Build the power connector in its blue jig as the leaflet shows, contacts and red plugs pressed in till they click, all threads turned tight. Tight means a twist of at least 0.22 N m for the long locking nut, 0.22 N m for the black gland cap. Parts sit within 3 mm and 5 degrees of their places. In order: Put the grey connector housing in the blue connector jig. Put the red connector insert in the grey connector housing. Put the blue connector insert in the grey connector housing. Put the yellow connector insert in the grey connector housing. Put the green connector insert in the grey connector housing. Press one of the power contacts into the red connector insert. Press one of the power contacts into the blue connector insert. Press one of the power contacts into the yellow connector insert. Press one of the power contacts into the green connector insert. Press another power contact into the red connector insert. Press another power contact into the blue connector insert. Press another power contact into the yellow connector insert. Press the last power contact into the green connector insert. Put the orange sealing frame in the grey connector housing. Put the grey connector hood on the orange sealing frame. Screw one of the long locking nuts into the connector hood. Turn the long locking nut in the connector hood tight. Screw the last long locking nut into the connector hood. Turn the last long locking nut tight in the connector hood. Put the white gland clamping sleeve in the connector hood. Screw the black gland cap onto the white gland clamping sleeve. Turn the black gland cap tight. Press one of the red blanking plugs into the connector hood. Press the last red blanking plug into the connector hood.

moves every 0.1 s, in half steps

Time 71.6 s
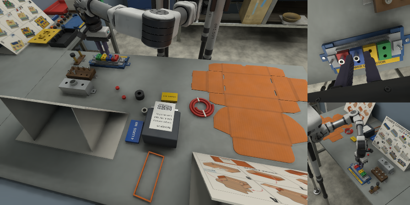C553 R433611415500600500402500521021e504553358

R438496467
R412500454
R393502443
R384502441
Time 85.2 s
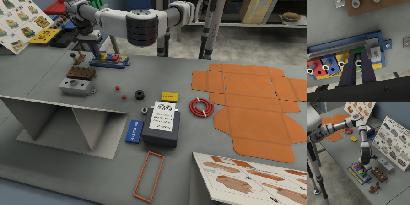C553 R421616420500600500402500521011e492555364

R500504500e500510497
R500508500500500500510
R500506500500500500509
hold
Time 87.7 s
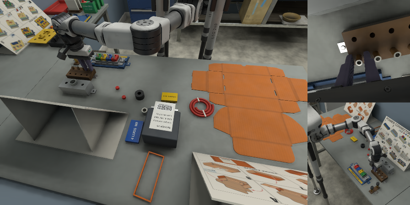C553 R413622399500600500402500521020e495561361

R500500500500500500500
hold
hold
hold
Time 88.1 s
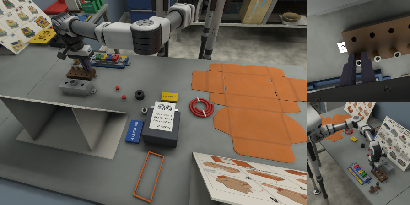C553 R413622399500600500402500521011e495561361

R500482500
R500460500
R500438500
R504430501
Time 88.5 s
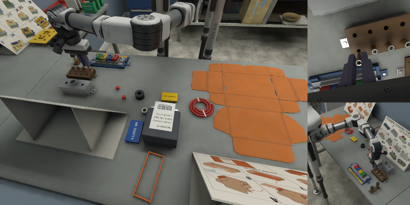C553 R413613399500600500402500521011e495558362

R518434510
R535448520
R554470532
R568488541
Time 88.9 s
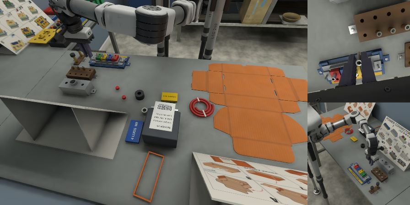C553 R421604404500600500402500521011e499552361

R587498553
R599500561
R594502557
R577502546
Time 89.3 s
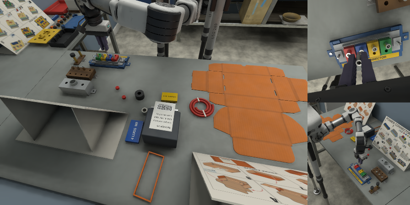C553 R439604416499600500402500521011e508549358

R553508531
R532514521
R515524510
R504528504
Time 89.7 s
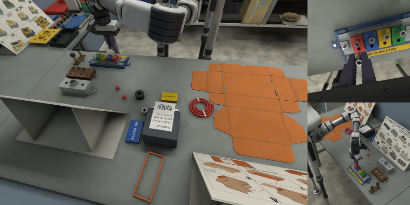C553 R445607420500600500402500521011e510549357

R500520500
hold
hold
hold
R500510500
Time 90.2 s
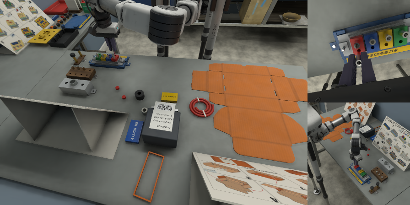C553 R445609420500600500402500521011e510551357

R500520500
R500524500
R500520500
R500512500
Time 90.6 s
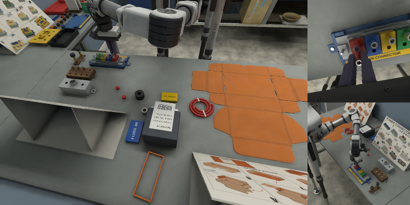C553 R445614420500600500402500521011e509553356

hold
hold
R499512501
R499526501
R501532501
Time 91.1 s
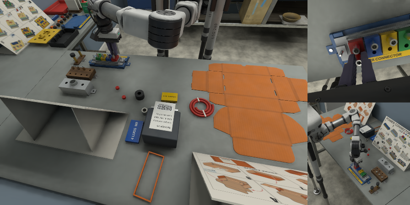C553 R444616420500600500402500521011e509554356

R500528500
R500526500
hold
R501516499
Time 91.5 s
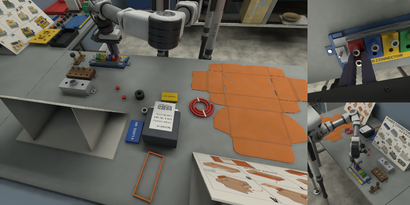C553 R445617420500600500402500521011e509554356

R501506499
R501498499
R500492500
R500490500
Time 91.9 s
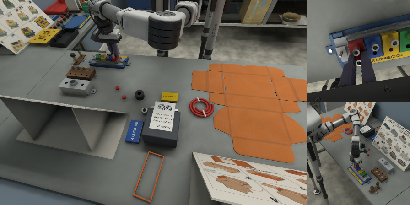C553 R445616420500600500402500521011e509554356

hold
hold
hold
R500504500
R500508500500500500510
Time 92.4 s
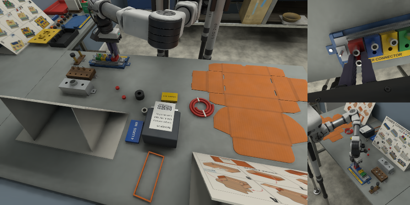C553 R445616420500600500402500521011e509554356

hold
hold
hold
R500496500
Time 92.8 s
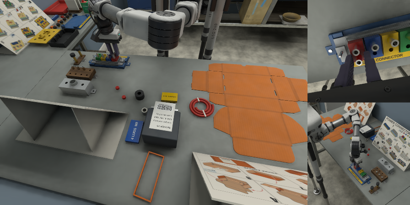C553 R445617420500600500402500521021e509554356

R500484500
R499470499
R491468495
R481474491
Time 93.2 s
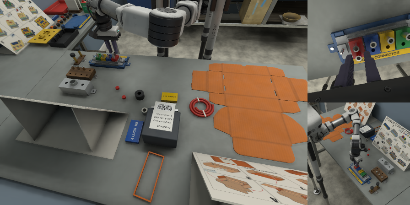C553 R444612420500600500402500521021e509552357

R462488483
R440496474
R414500461
R394500454
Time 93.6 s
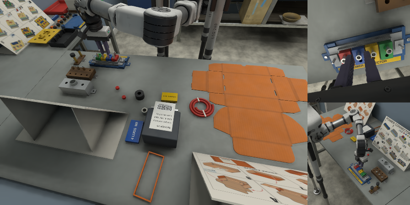C553 R433610414500600500402500521021e504552358

R388500452
R394502454
R410506460
R429516469
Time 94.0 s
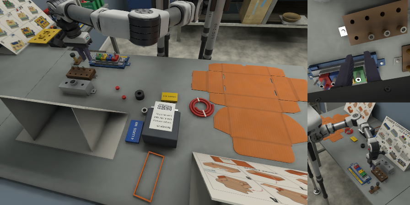C553 R412610404501600500402500521021e493555364

R451534480
R470550489
R486552495
R496540496500498500479
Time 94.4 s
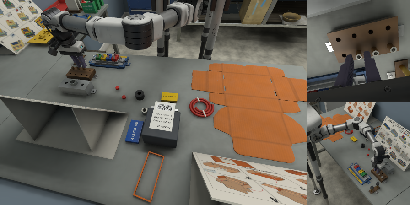C553 R405619401500600500402500521021e488560366

R500522500
hold
hold
hold
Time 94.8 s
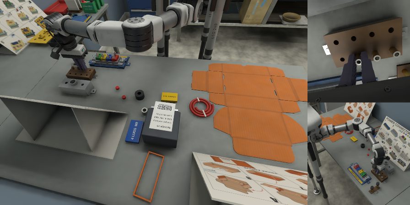C553 R405622401500600500402500520011e488561366

hold
hold
R500500500
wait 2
R500482500
R500460500
R500436500
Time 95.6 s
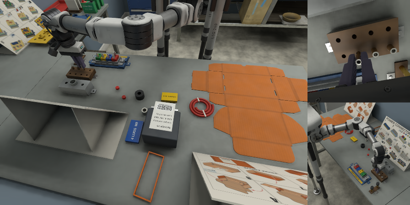C553 R405617401500600500402500520011e488559366

R506428502
R519434509
R535448520
R553470534
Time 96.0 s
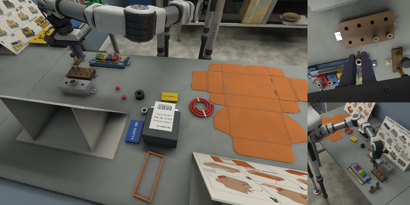C553 R410604404500600500402500520011e491553366

R569488542500502500500
R587498553
R600500559
R596500558
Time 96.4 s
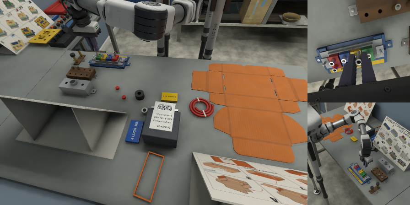C553 R427604415500600500402500521011e499549362

R578502548
R553508534
R532516521
R516524509500500500500
